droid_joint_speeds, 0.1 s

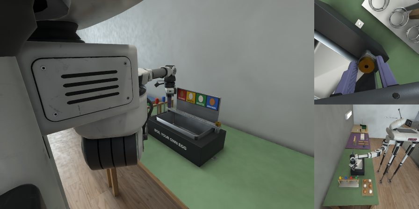R joints -59 99 98 47 78 90 -127, 798 397 945, -1 0 -100, 65 76 0, 37. Torso joints 629. Base. Camera 137 -251 1275, 61 72 -33, 76 -65 -1

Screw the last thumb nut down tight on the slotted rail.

[0.01, 0.03, 0.07, -0.02, -0.08, -0.03, -1.79, 0.80, 0.000, 0.000, 0.000, 0.00]
